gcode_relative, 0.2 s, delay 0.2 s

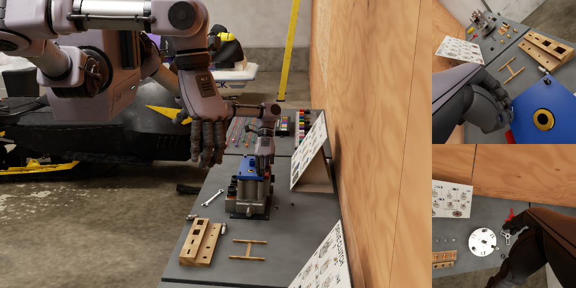R 377 -456 1452, -40 23 -89, 71 -54 -46, 96, tips 15 -12 123, 26 105 124, 5 106 125, -16 106 122, -40 102 103. L 434 498 991, 2 -1 -100, 4 100 0, 7, tips 16 -36 123, 21 -59 127, 5 -55 125, -12 -43 56, -28 -40 51. Base. Camera 558 -1317 1753, -15 93 -33, 99 16 -2

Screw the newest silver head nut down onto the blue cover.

T2 G91 G1 X-0.1 Y-0.3 Z0.0 A-0.1 B-0.1 C-1.3 S11.9
T2 M100 (thumb) 0.1 2.8 0.3
T2 M100 (index) 0.0 -2.7 0.0
T2 M100 (middle) 0.0 -2.7 0.1
